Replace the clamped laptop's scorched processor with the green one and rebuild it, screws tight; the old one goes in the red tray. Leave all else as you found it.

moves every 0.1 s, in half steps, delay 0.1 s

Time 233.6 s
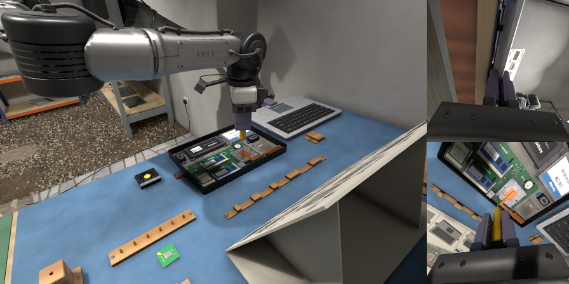C532 R517568375499600500501500600016e450511330 L559597466556501417501400500005e486547548

R500500500
R500494500500508498500
R500492502500548498500
R502494502500594500500
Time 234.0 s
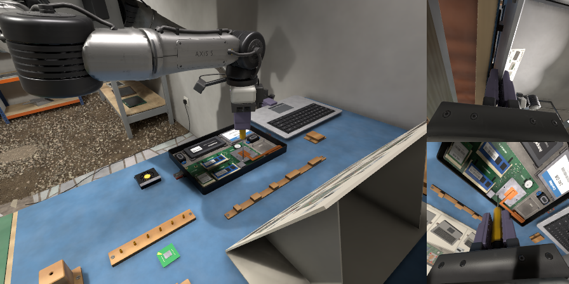C532 R517568375500600500507500600016e450510330 L559597466556501417501400500005e486547548

R502500504500618500500e504500504
R502500504500622500500
R504500504500622500500
R504500502502624500500e500506502
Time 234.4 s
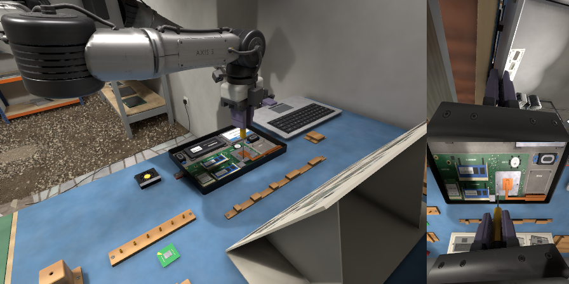C532 R517567376500600499579500562016e450511330 L559597466556501417501400500005e486547548

R504500500502624500500
R504500498500622500500e502500502
R504502498500622500500
R504498500500622500500
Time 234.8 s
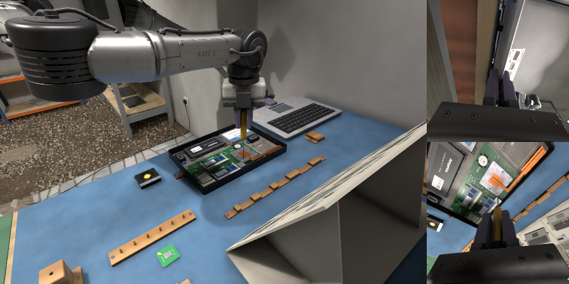C532 R518567376501600500594499466016e450512331 L559597466556501417501400500005e486547548

R502500498502624500500
R502500498502624500500e500502500
R502500496500622500500
R502498496500622500500
